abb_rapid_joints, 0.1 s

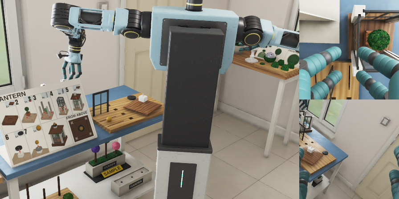R joints 27 79 -36 85 -14 70 147, 490 -313 447, 30 95 -12, 88 -22 43, 112, tips 19 -66 131, 19 66 131, -19 66 131, -19 -66 131. L joints 49 99 -76 102 -97 72 51, 308 554 241, -13 14 -98, 71 70 0, 20, tips 19 18 131, 19 -18 131, -19 -18 131, -19 18 131. Torso joints 840. Base. Camera -1341 139 879, 91 1 -41, 3 -100 5
T_ROB_R: MoveAbsJ [27.3,78.7,-36.0,84.8,-13.7,70.1,147.2], vmax, fine, tool0;
T_ROB_R: g_MoveTo 111.7;
T_ROB_R: Set_thumb [18.6,-65.8,131.2];
T_ROB_R: Set_index [18.6,65.7,131.2];
T_ROB_R: Set_middle [-18.6,65.7,131.2];
T_ROB_R: Set_ring [-18.6,-65.7,131.2];
T_ROB_L: MoveAbsJ [49.4,98.8,-75.7,101.6,-97.5,71.8,51.3], vmax, fine, tool0;
T_ROB_L: g_MoveTo 19.9;
T_ROB_L: Set_thumb [18.9,18.1,130.5];
T_ROB_L: Set_index [18.6,-17.9,131.0];
T_ROB_L: Set_middle [-18.6,-17.8,130.9];
T_ROB_L: Set_ring [-18.6,17.7,130.9];
Set_torso [840.3];
Set_base [0.0,0.0,0.0];

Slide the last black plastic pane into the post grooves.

T_ROB_R: MoveAbsJ [27.4,78.6,-36.1,84.8,-13.8,70.1,147.3], vmax, fine, tool0;
T_ROB_L: MoveAbsJ [50.5,95.2,-71.8,110.9,-100.6,78.5,63.2], vmax, fine, tool0;
T_ROB_L: g_MoveTo 20.0;
T_ROB_L: Set_thumb [18.9,18.2,130.5];
T_ROB_L: Set_index [18.6,-18.1,131.0];
T_ROB_L: Set_middle [-18.6,-18.0,130.8];
T_ROB_L: Set_ring [-18.6,17.8,130.9];
Set_base [0.0,-0.1,0.0];
